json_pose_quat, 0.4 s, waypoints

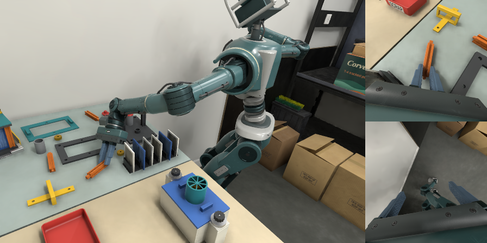R 101 -469 217, 0 0 -100, -98 -18 0, 110. L 385 593 21, -13 64 -75, 98 -4 -20, 17. Base. Camera -96 1148 613, 29 -82 -49, -91 -39 11
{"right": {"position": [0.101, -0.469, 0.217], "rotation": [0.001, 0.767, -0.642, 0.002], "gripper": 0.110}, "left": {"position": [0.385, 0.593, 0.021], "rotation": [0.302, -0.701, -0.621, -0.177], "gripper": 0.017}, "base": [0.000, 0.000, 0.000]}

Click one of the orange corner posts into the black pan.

{"left": {"position": [0.394, 0.548, 0.162], "rotation": [0.222, -0.751, -0.622, 0.015], "gripper": 0.000}}
